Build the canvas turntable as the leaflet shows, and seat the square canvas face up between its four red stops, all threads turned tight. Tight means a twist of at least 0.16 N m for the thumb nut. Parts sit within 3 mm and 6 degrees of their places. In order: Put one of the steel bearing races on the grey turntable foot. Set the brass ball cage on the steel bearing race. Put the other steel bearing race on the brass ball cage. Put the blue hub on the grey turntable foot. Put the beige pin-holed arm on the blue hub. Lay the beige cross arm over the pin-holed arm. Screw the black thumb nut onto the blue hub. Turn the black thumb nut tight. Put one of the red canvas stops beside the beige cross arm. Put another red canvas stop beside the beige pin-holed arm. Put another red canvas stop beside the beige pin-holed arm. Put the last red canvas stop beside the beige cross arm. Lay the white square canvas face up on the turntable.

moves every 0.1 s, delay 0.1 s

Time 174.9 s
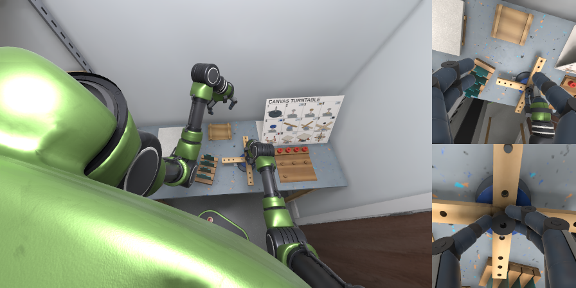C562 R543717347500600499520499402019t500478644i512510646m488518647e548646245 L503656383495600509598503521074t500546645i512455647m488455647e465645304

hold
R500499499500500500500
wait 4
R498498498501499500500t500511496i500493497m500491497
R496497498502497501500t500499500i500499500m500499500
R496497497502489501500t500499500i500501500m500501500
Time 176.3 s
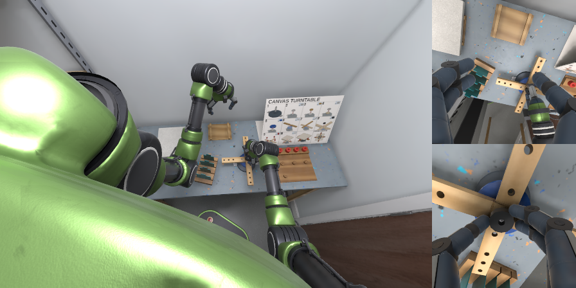C562 R542717347500600499554499416030t500473645i512516646m488523647e549645247 L503656383495600509598503521074t500546645i512455647m488455647e465645304

R500497500500428501500t500500501i500507500m500502500
R500498500500427501500t500504501i500501501
R500498499500427500500
R499498498500427498500
R499498497500427497500m500499500
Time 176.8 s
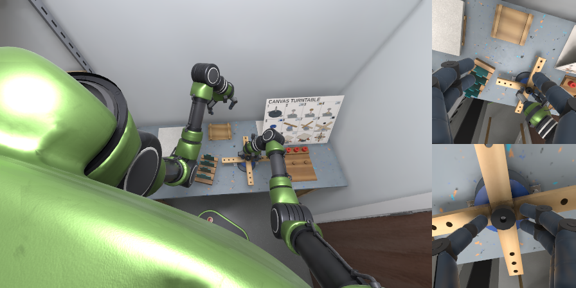C562 R541717347501600501600499503040t500471646i512528647m488528647e552638263 L503656383495600509598503521074t500546645i512455647m488455647e465645304

R499498497501426496500
R501498497501426497500
R501498497501426498500
R502498497500427498500
R502498497499427499500
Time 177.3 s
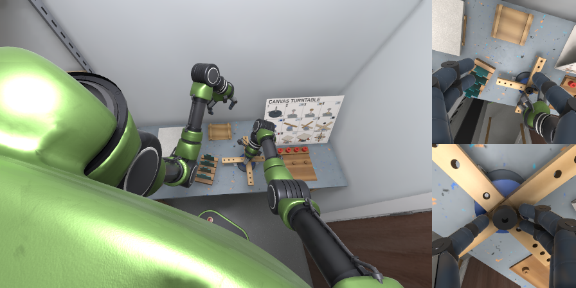C562 R542717347502600506544494589038t500472646i512527647m488527647e549627279 L503656383496600509598503521074t500546645i512455647m488455647e465645304

R501498498499427499500
R501499498499427498500
R501499499499426498500
R501499498499426497500
R501499499498426496500
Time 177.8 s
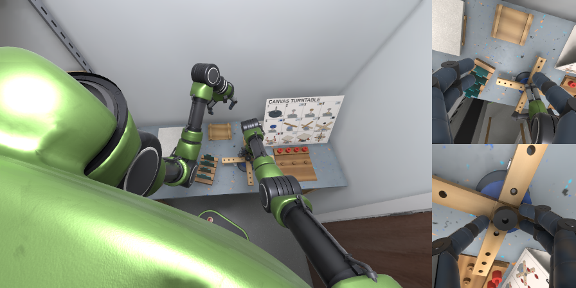C562 R542717347496600505443494582038t500472646i512527647m488527647e542627279 L503656383496600509598503521074t500546645i512455647m488455647e465645304

R501499499499427495500
R501499499500427495500
R501499499501427496500
R500500499502426498500
R500500499502426499500
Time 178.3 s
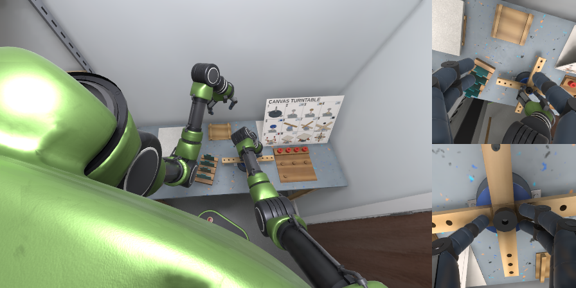C562 R542717347499600499401499489038t500472646i512527647m488527647e541638263 L503656383496600509598502521074t500546645i512455647m488455647e465645304

R501500499502428500500
R501500499502430500500
R501499500502441500500
R500499501503454501500
R500499501503471501500
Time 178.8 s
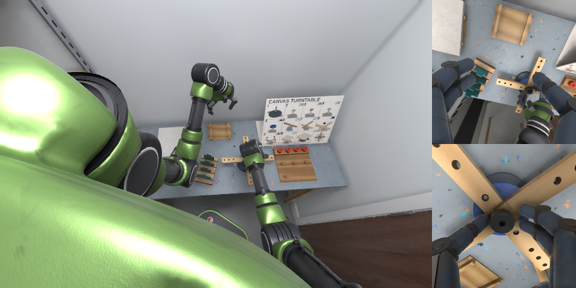C562 R542717347501600498458499409038t500472646i512527647m488527647e545645247 L503656383496600509598503521074t500546645i512455647m488455647e465645305

R500499500502485501500
hold
hold
hold
Rt500502500i500498500m500498500
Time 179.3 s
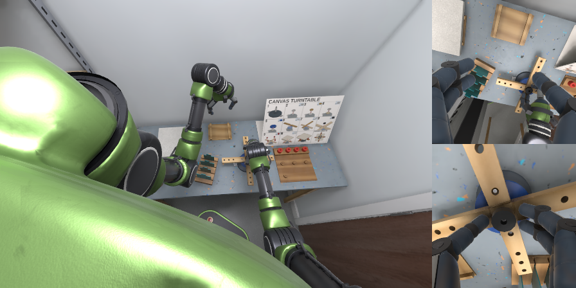C562 R542717347500600501483501402038t500472646i512527647m488527647e547646245 L503656383496600509598503521074t500546645i512455647m488455647e465645304

Rt500506500i500495500m500495500
R500500498i500495500m500495500
R500500498500502500500t500506500i500495500m500495500
R500499498500509500500t500501500i500495500m500495500
R500499498500520500500i500495500m500495500
R500500498499536500500i500495500m500495500
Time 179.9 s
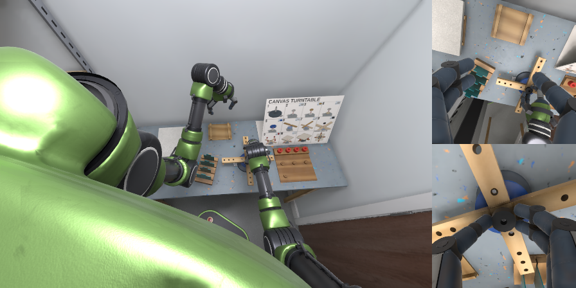C562 R542717347500600501477500403027t500477646i512520647m488520647e546646245 L503656383496600509598503521074t500546645i512455647m488455647e465645304

R501500498500551500500i500494500m500498500
R501499499500562500500i500494500m500500499
R501499499500568499500t500505498i500497499m500496499
R501499500500570499500t500515495i500493496m500489496
R500498500500571499500t500523491i500487494m500482494
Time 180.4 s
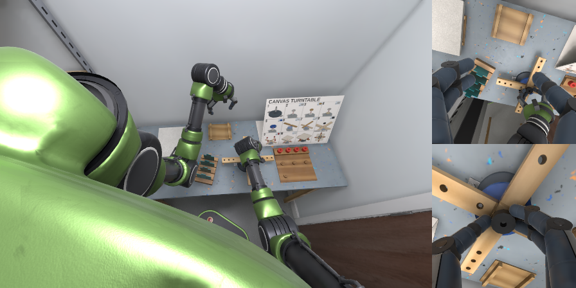C562 R542717347499600500415499448024t500476646i512515647m488519647e543643253 L503656383496600509598503521074t500546645i512455647m488455647e465645305

R500498500500571501500t500524490i500484493m500478492
R501497500500571502500m500478491
R502497500501571503500t500521491m500477491
R502497500501571503500
R502497500502571503500t500520492
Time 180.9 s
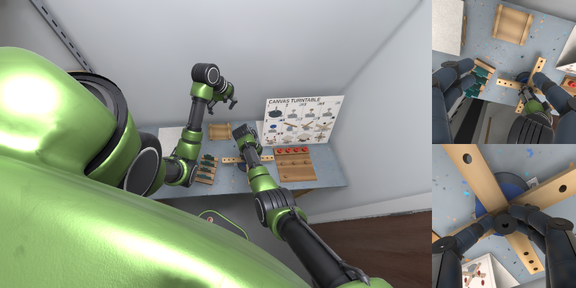C562 R542718346498600502411497546020t500480644i512514646m488520647e541633271 L503656383496600509598502521074t500546645i512455647m488455647e466645304

R503497499502571502500
R503497499501571501500
R503497499500572501500
R503497499500572501500
R504497498500571501500
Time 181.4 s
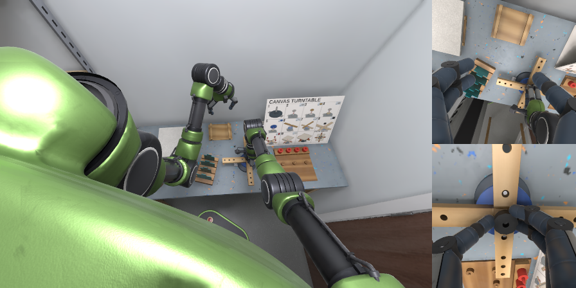C562 R541717346501600506494494600020t500481644i512515646m488520647e545625281 L503656383496600509598502521074t500546645i512455647m488455647e466645304

R504497497499564501500t500520491i500484493m500479492
R504497497499555502500
R504497496499544502500
R504497495499535502500
R504497495499530502500
